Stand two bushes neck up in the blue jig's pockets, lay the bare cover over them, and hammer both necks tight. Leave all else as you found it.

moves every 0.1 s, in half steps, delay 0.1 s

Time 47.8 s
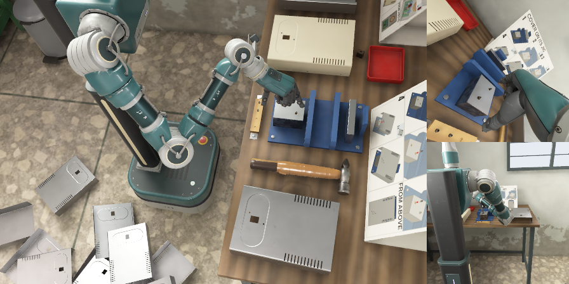C564 R514784417507596472598488482069t515488623i515601625m507543574r490540566l479539559e434775380

hold
hold
hold
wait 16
R491498492498496493500t500508502i500497501
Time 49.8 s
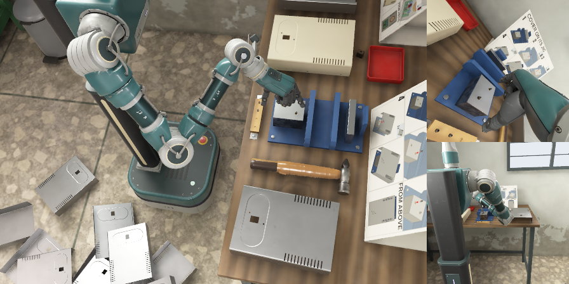C564 R514784417507596472598488482071t515488623i515604624m507543574r490540566l479539559e434775380

R482496481496492486500t500514502i500492501
R469496466495486479500t500516501i500488501
R462494455493480475500t500512500i500490500
R458494448490474475500t500510500
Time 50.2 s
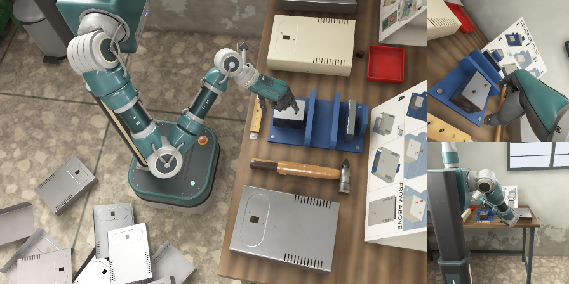C564 R510783411520593470597476490051t515502625i515593627m507543574r490540566l479539559e427775373

R458494446489472479500t500512500i500494499e407448400
R457494443489468488500t500514500i500489500
R456492441488466495500t500511500i500489500
R453490436490464502500t500509500i500489500
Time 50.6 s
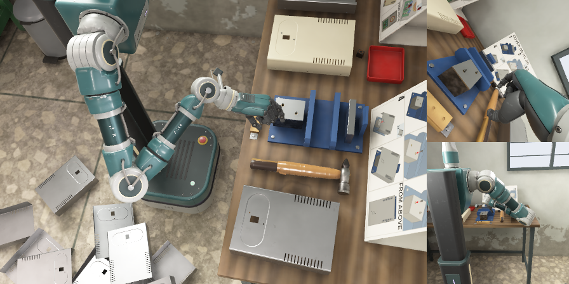C564 R502782399539587470592464514032t515516625i515583626m507543574r490540566l479539559e407765352

R450490430495464506500t500508500i500488500
R449490425502468510500t500507500i500488500
R449488422509474514500t500502499i500495499
R457486429515480511500t500501500i500497500
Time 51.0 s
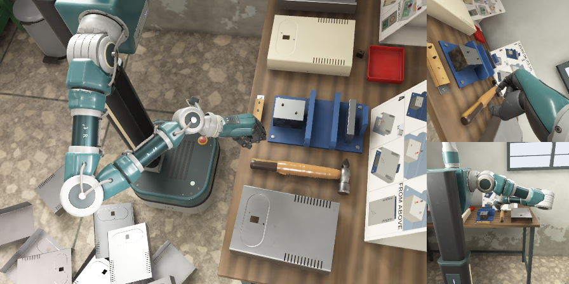C564 R491780383541589478588469537016t515525625i515569626m507543574r490540566l479539559e390734333

R463486440522486506500t500501500i500497500
R466490445522492506500t501506499i501493499m500500499r500500499l500500499e483370504
R472496459517496505500t500500499i500499500m500500501r500500501l500500501
R483496477513500501500t500501500i499500500
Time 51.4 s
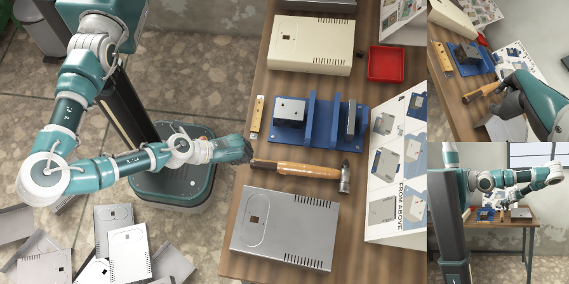C564 R483778370537593494586468541011t516528624i516564625m507543573r490540565l479539559e384698329

R489498488508500500500i499502501l500500501
R491498489506500500500
R492496488507500498500
R492496490507500498500
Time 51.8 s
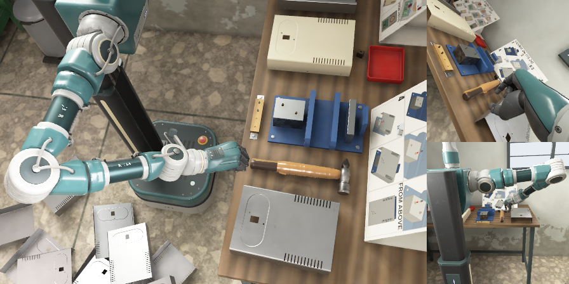C564 R481778366538593501585465539012t515527624i515566626m507543575r490540566l479539560e380695330

R492498490507502498500
R489498488507502501500
R491496489507500501500
R493498493507500498500
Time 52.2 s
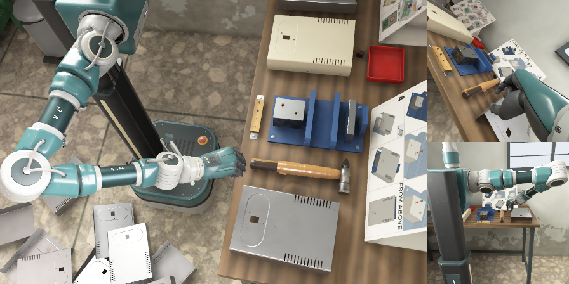C564 R479778363538592506585463536012t515528624i515566626m507543575r490540566l479539560e374698331

R492498490508502497500
R492498488511502497500
R489498488511502497500
R489498488511502494500
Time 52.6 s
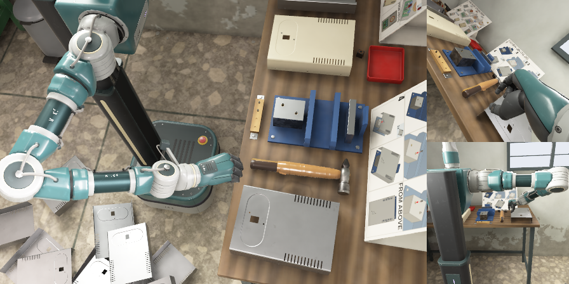C564 R477778361540591512585459533012t515528624i515566626m507543575r490540566l479539560e367705333

R488500486511502494500
R489498485512502495500
R483500474518504492500
R477506460523508486500
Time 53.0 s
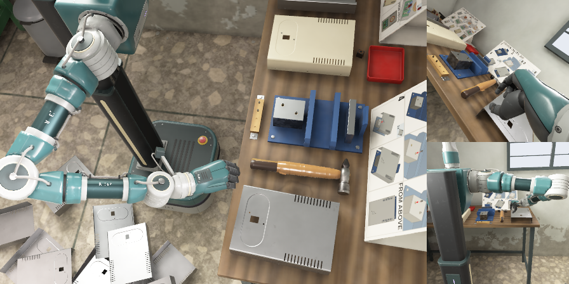C564 R475778357543588519584453528012t515528624i515566626m507543575r490540566l479539560e361712336

R472510456527512479500e446588548
R474514457526514475500
R479512473520508478500e479544527
R488508484512506484500e511474485
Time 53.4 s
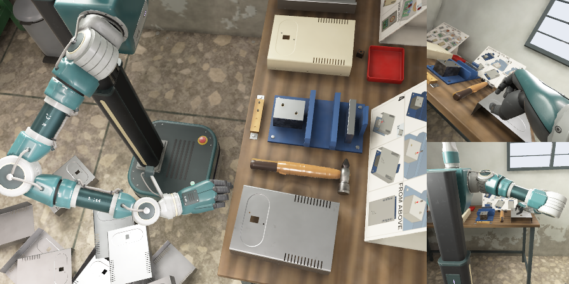C564 R470780348559575530576436510012t515528624i515566626m507543575r490540566l479539560e351728345

R493510483507508490500e528436463
R493512483505508491500e539432460
R493510481507510490500e549436461
R492514474508516483500e577436454
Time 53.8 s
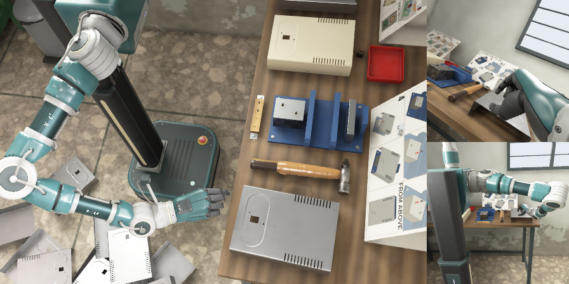C564 R468782344566568532571430503012t515528624i515566626m507543575r490540566l479539560e355719340

R490522469506522476500e600450452
R491528465503526473500
R493528466500528473500
R493530472495528476500
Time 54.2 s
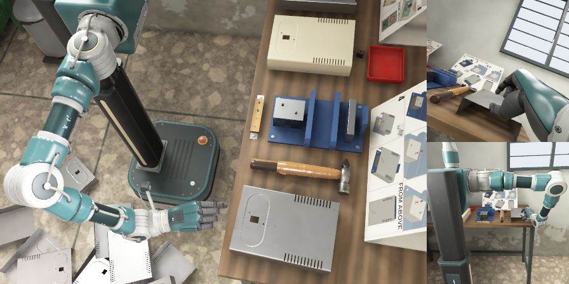C564 R466786337581554523557418489012t515528624i515566626m507543575r490540566l479539560e374709331

R493530478490528478500e592538491
R495528482488528478500e574552499
R496526486485528478500e558554504
R498524487482526481500e546560509
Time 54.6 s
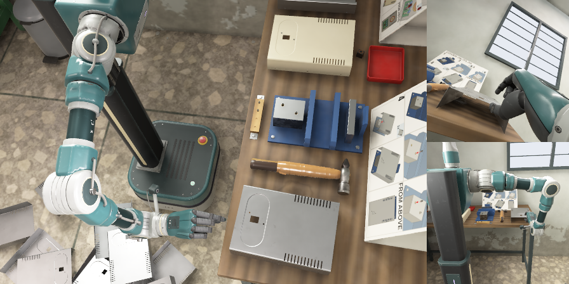C564 R465792331592540501540409485012t515528624i515566626m507543575r490540566l479539560e393716328

R499524489479526484500e530556511
R498520490482522487500e516550512
R500514494485516489500e509540511
R499506499491508495500e505522507
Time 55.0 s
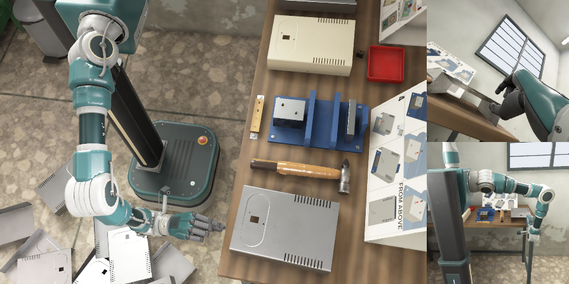C564 R465797327594528480527404492012t515528624i515566626m507543575r490540566l479539560e400727330

hold
hold
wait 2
R507498498
R515498495
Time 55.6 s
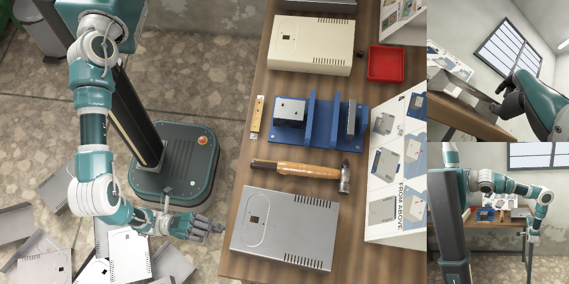C564 R465797327594526478525403494012t515528624i515566626m507543575r490540566l479539560e400730331

R526496492e494504500
R535496491500498500500e493508502
R539498490e500510503
R542498492
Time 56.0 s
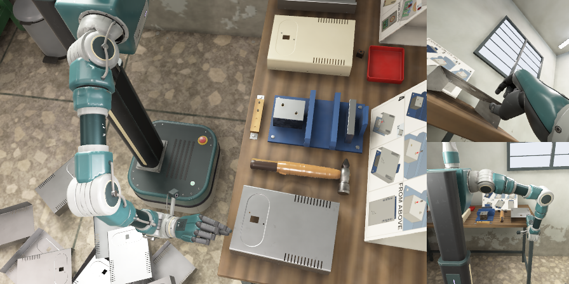C564 R471797325594526478525403494012t515528624i515566626m507543575r490540566l479539560e400730331

R544498494
R543498491
R543498491
R542496492
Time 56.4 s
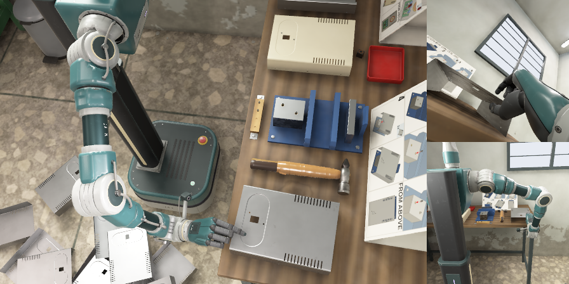C564 R481797322594526479526404494012t515528624i515566626m507543575r490540566l479539560e402732332

R534498495
R523498499
R511498499
hold
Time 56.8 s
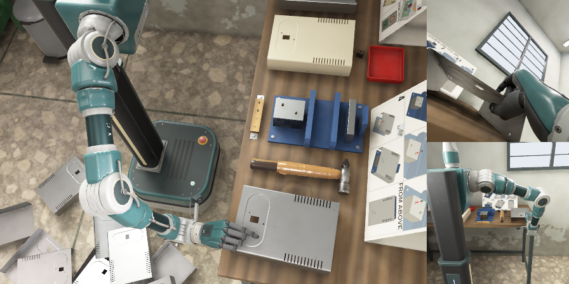C564 R488797321594526479526404494012t515528624i515566626m507543575r490540566l479539560e406734332

hold
hold
Rt500505500i501493500
hold
Ri501493499
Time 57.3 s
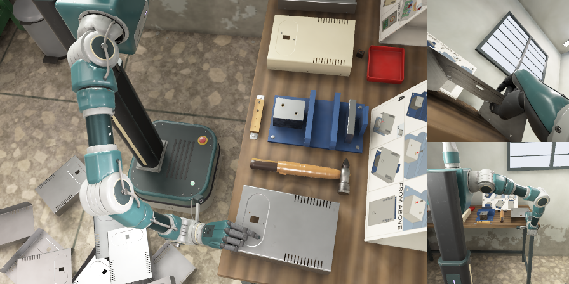C564 R489797320594526479526404494009t515530624i515563626m507543575r490540566l479539560e406734333

Rt500504500i501493499
Rt499504500i500494500
Rt499504500
Rt499504500i500495500
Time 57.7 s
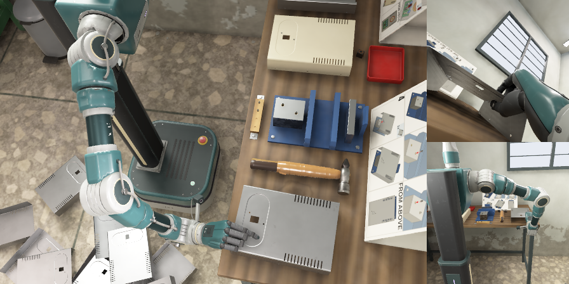C564 R489797320594526479526404494000t515535624i516556626m507543575r490540566l479539560e406734333

Rt500504500
Rt500505500i500498500
Rt500501500i500497499
Rt502513495i503484494m500500498r500500498l500500498
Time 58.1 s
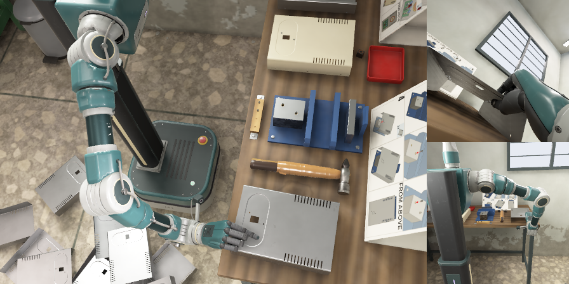C564 R489797320594526479526403494000t515538625i516554626m507543575r490540566l479539560e406734333

Rt504525488i506471486m500500497r500500497l501500497
R497498503500500500500t505535481i508465478
Ri507466479m500500497r500500497l501501497
Rm500500497r500500497
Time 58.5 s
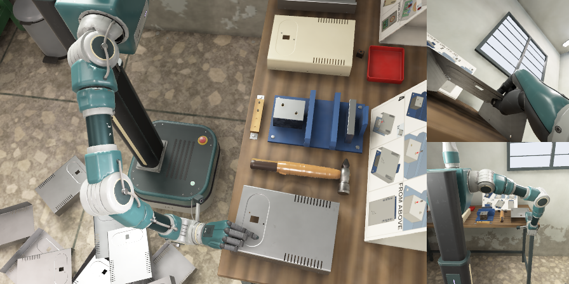C564 R489797320594526478525403494000t515539624i517550625m507543572r491540564l479539557e406734333

Ri507467480m500500497l500500498
R497498503m500500497r499500497l500500498
R497492503501500499500
R497482503503498497500t504533482m500500497r500500497l500501498
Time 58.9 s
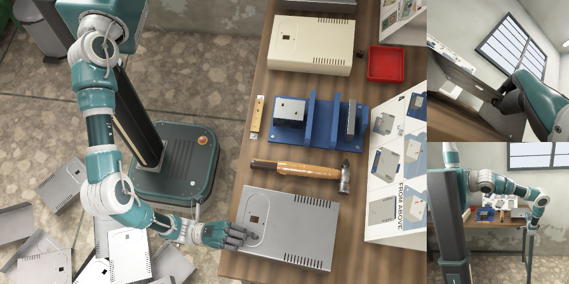C564 R489797320594525479525403494000t515539624i517550625m507543568r490541561l479540555e406734333

R499466501505498494500
R499450501505498491500i507469481m500500497r500501497l500501498
R499426504505498491500t505536481i506472482m500500497l500501498
R500408508i505475485m500501498
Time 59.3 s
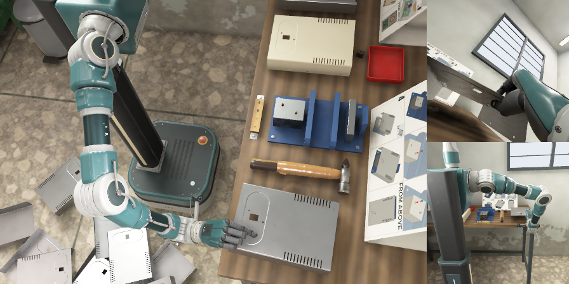C564 R489790321595523481521403491000t514535625i518545623m507543565r490542559l479541553e403731331

R507416534i505476485r500501498
R516438563500498497500
R524468584e511496499
R527488592
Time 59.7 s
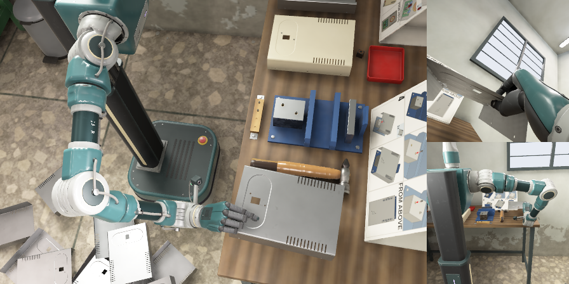C564 R491774329596522481521403491000t514535625i518545624m507544564r490544558l479541552e396721329

R529498596501498496500
R527500595
R526498594500498497500
R526498596500496497500t507538480i505476485m500501499r500499498l500500499e546530512
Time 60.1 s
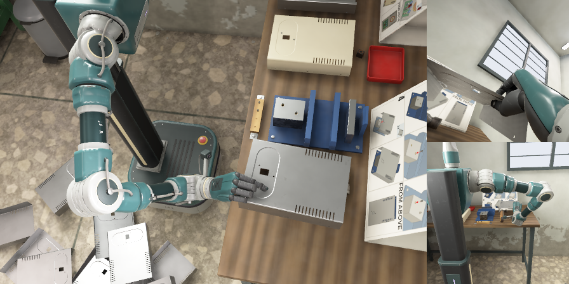C564 R498774349596522482520403491000t514535625i518545624m507544564r490544558l479542552e402725330

R526498596
R527498595501498496500
R527498595t506539480i505477486
R527500595
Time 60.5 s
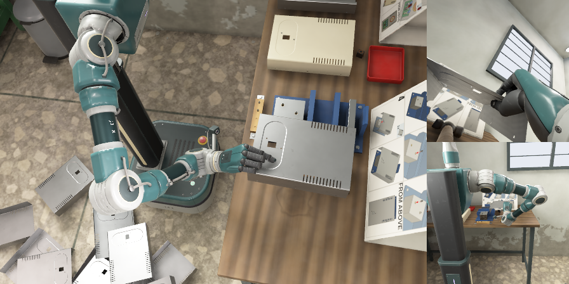C564 R504774370596521483520402491000t515535625i518545623m507545563r490544557l478542551e412732333

R527498595501498496500e555540531
R526498596e558536534
R527498595e556540540
R526498591501498499500e552538541
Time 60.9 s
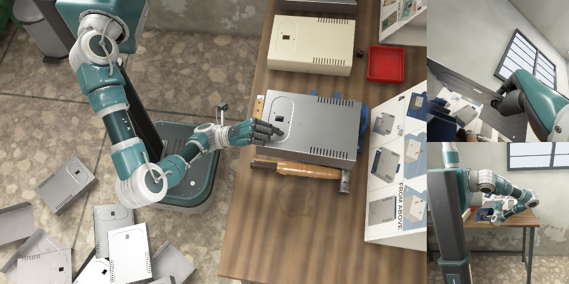C564 R510775390596521484520402491000t515535625i518545623m507545563r490544557l478542551e424741339

R521498575
R513498555
R506498529t507539480i505478487
hold
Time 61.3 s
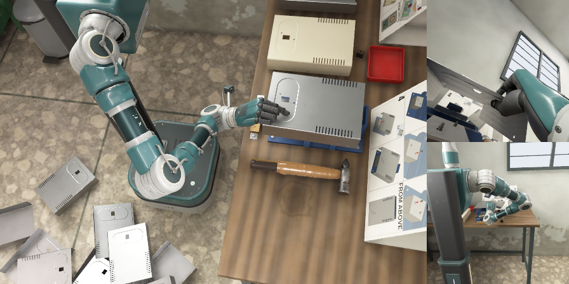C564 R515775404596521484520402491000t515535625i518545623m507545563r490544557l478542551e433748347

hold
hold
R500506503501498496500
R500516503503498494500
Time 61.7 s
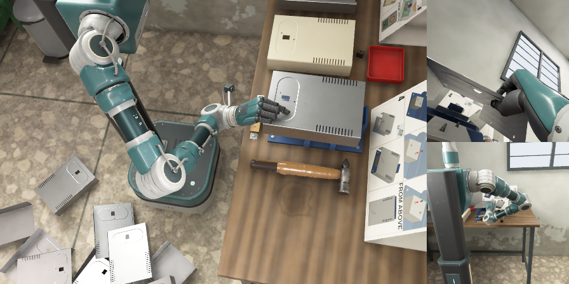C564 R515775404597521485520402491000t515535625i518545624m507545563r490544557l478542551e433748348

R501528501504498493500
R504534501504498493500t508540479
R504534501504498496500
R503530503503498497500e508512515
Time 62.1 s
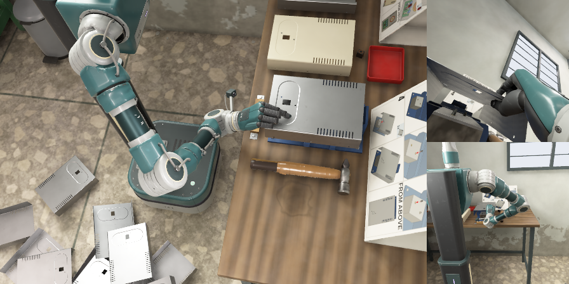C564 R516782404597518487517402489000t515535625i518546624m507545563r490544557l478542551e434752350

R501526501i504479488e508508512
R503522503
R500520503
R497514503
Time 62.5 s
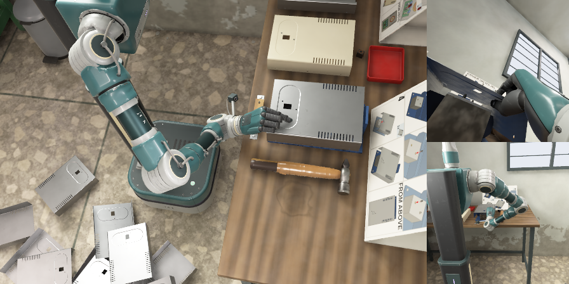C564 R517788404598518488517402489000t515535625i518546624m507545563r490544557l478542551e435754353

R496508502
R499504501
R499502501
hold
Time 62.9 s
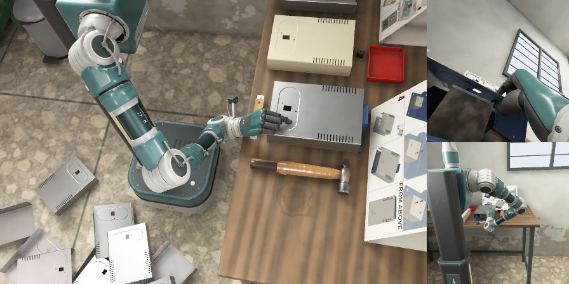C564 R517790404598518488517402489000t515535625i518546624m507545563r490544557l478542551e435756355

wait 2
R500496503500500497500
R502498504
R502500504500500497500
R500500503t508540478i504480489
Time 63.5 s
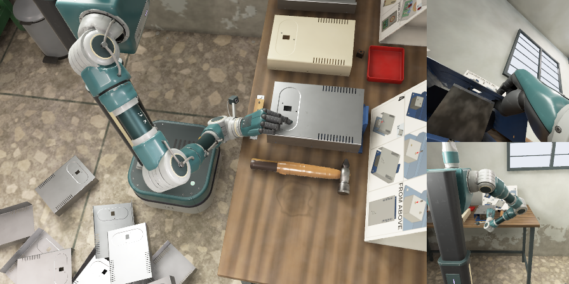C564 R517790405598518487517402489000t515535625i518546624m507545563r490544557l478542551e435756355

R497500503
hold
R497498503
hold
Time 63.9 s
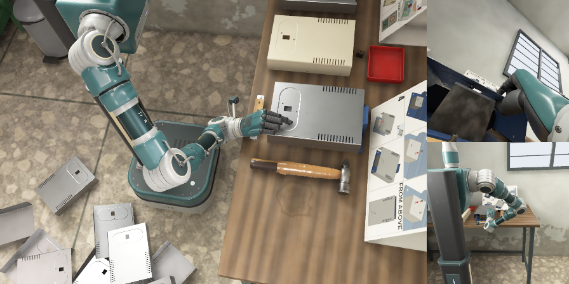C564 R517791405597518487517402489000t515536624i517546624m507545563r490544557l478542551e435756355

R494498503
hold
R499498501
R501498501
hold
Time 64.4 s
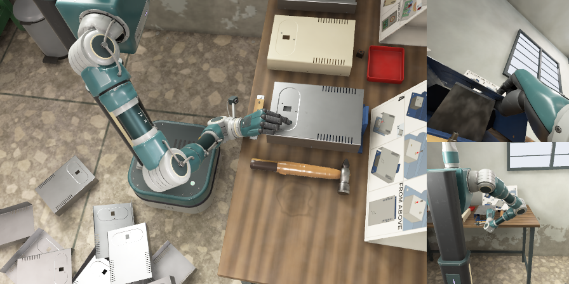C564 R517791405597518487517402489000t515536624i517546624m507545563r490544557l478542551e435757355

R500498503
Rt508540477i504480489
hold
hold
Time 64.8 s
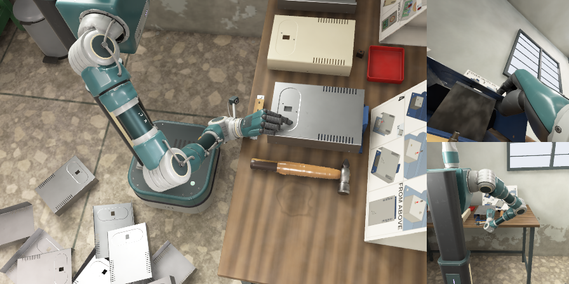C564 R517791405597518487517402489000t515536624i517546624m507545563r490544557l478542551e435757355

hold
hold
R499500501
hold
R499500504501498499500
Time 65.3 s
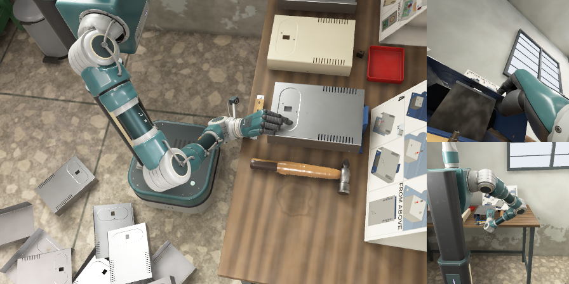C564 R517792405597518487517402489000t515536624i518547624m507545563r490544557l478542551e435757355

R499500504
hold
R499498501500500497500
hold
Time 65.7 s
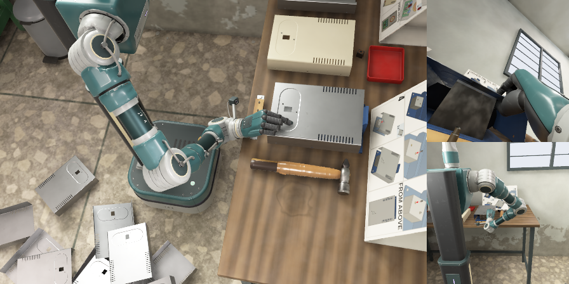C564 R517792405597519488518402490000t515537624i517547624m507545563r490544557l478542551e435757356

Rt509540477
R500500503500500500500t507531486i503484492
Rt502511497i501494498r500500499
R499498501t500499500i500501500r500500501
Rt500499500r500500501
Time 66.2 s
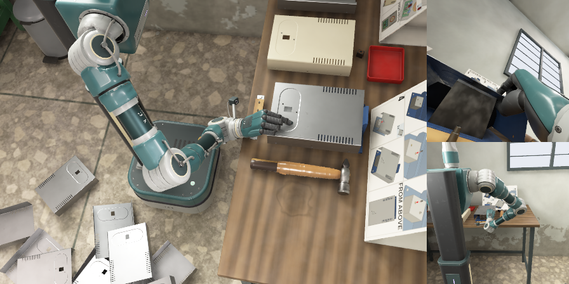C564 R517792405597519488518402490000t515536624i517547624m507545563r490544557l478542551e435757355

Rt500499499i500502500r500499500
R500502503500500500500t500499499i499504500r500500499
Rt501497499i499511500m500499502r500499501l500499501
Rt501491500i498521500m500499505r500498504l501497503
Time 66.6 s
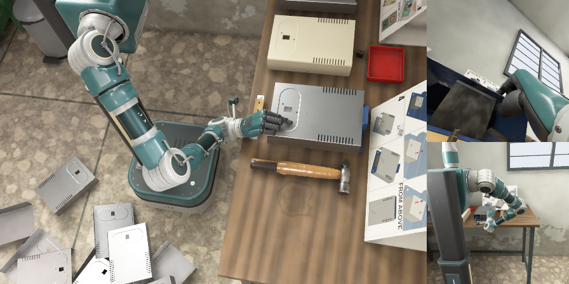C564 R517792405597519488518402490000t515532624i518547624m507545563r490544557l478542551e435757355

Ri498522499m500499506r500497507l500498505
Rt500496500i498512500r500498507
Rt499501500i499503501r499499503l500500503
Ri500498501m500500502r499499504l500501505
